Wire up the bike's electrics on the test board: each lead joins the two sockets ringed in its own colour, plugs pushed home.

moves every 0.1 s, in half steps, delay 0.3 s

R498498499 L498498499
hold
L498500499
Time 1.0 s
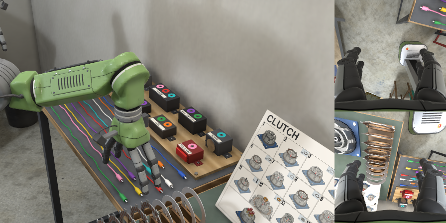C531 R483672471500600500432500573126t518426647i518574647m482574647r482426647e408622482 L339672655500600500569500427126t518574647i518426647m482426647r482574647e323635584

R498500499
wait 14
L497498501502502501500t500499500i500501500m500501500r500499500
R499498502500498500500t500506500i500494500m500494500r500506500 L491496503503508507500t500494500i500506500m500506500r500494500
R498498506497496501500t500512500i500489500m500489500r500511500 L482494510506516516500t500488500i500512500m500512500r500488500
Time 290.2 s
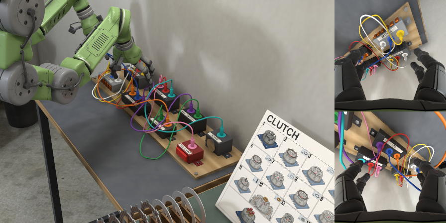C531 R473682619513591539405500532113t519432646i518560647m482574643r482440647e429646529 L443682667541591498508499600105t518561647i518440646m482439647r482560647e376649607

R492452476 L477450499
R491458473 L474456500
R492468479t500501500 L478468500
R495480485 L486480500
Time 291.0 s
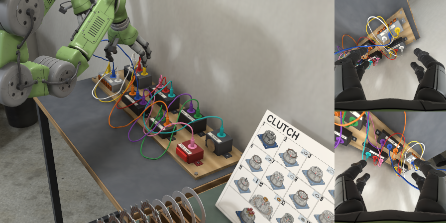C531 R471665612513591539405500532105t519439647i518561647m482561646r482440647e428640527 L436664668541591497508499600104t518560647i518440646m482440647r482560647e375640609

hold
hold
hold
hold
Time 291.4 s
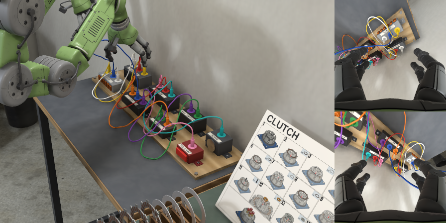C531 R471665612513591539405500532105t519439647i518561647m482561646r482440647e428639527 L436664668541591497508500600104t518560647i518440646m482440647r482560647e375640610

hold
R502492494
R505482489
R507468481
R510458473e506486499
R514454466e508486498
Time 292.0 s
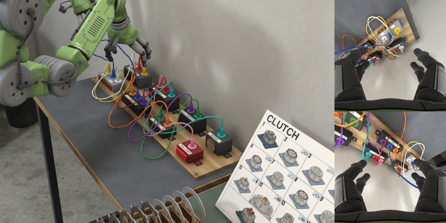C531 R471664612513591539405500532105t519439647i518561647m482561646r482440647e428639527 L436665668541591497508500600104t518560647i518440646m482440647r482560647e375640610

R516456463e509488496
R521460456e510492495
R525464450e511494490
R526468448e511494490
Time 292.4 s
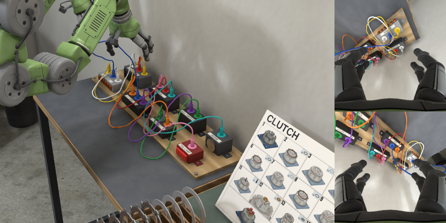C531 R473656607513591539405500532105t519439647i518561647m482561646r482440647e429637526 L436664668541591497508500600104t518560647i518440646m482440647r482560647e375640609

R524472451e509492489
R517478461e509492494
R511486476e505494496
R505492489e503496499
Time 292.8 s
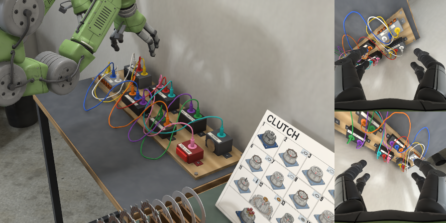C531 R479648597513591539405500532105t519439647i518561647m482561646r482440647e431635524 L436664668541591497508500600104t518560647i518440646m482440647r482560647e375640610

Re502496501
hold
hold
hold
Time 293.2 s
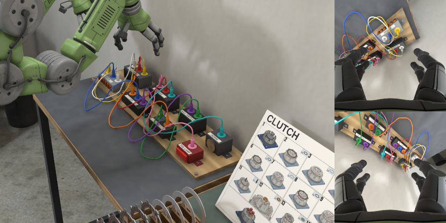C531 R482645592513591539405500532105t519439647i518561647m482561646r482440647e432634522 L436664668541591497508500600104t518560647i518440646m482440647r482560647e375640609

hold
hold
hold
hold
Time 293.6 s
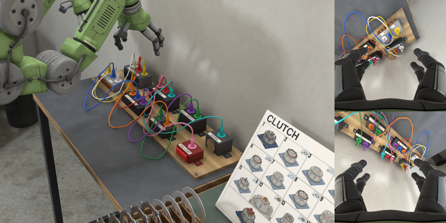C531 R482645592513591539405500532105t519439647i518561647m482561646r482440647e432634522 L436664668541591497508500600104t518560647i518440646m482440647r482560647e375640609

hold
hold
hold
hold
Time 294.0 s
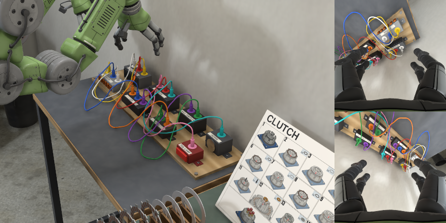C531 R482645592513591539405500532105t519439647i518561647m482561646r482440647e432634522 L436664668541591497508500600104t518560647i518440646m482440647r482560647e375640609

done
